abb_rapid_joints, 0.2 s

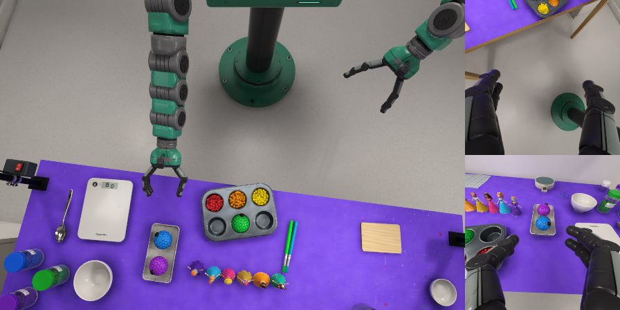R joints -12 17 22 18 -19 -3 70, 935 -390 909, 87 -12 -48, -7 -99 11, 75, tips 0 -47 145, 12 45 146, -12 45 146. L joints 6 7 12 23 11 19 29, 646 229 1027, 32 -45 -84, -65 -75 15, 126, tips 0 75 145, 12 -74 147, -12 -74 147. Camera 1014 -174 1777, -22 0 -97, 0 100 0
T_ROB_R: MoveAbsJ [-11.6,17.4,22.2,17.6,-18.9,-2.8,70.5], vmax, fine, tool0;
T_ROB_R: g_MoveTo 74.5;
T_ROB_R: Set_thumb [0.0,-46.7,145.1];
T_ROB_R: Set_index [11.5,44.9,146.5];
T_ROB_R: Set_middle [-11.5,44.9,146.5];
T_ROB_L: MoveAbsJ [6.2,7.0,12.0,22.7,11.1,18.6,28.7], vmax, fine, tool0;
T_ROB_L: g_MoveTo 126.1;
T_ROB_L: Set_thumb [0.0,75.1,145.4];
T_ROB_L: Set_index [11.5,-74.1,146.5];
T_ROB_L: Set_middle [-11.5,-74.1,146.5];

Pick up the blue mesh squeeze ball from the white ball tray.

T_ROB_R: MoveAbsJ [-8.2,20.9,16.6,15.1,-23.4,-3.3,87.4], vmax, fine, tool0;
T_ROB_R: g_MoveTo 74.7;
T_ROB_R: Set_thumb [0.0,-46.8,145.1];
T_ROB_R: Set_index [11.5,45.2,146.5];
T_ROB_R: Set_middle [-11.5,45.2,146.5];
T_ROB_L: MoveAbsJ [6.2,7.0,12.0,22.7,11.2,18.7,28.7], vmax, fine, tool0;
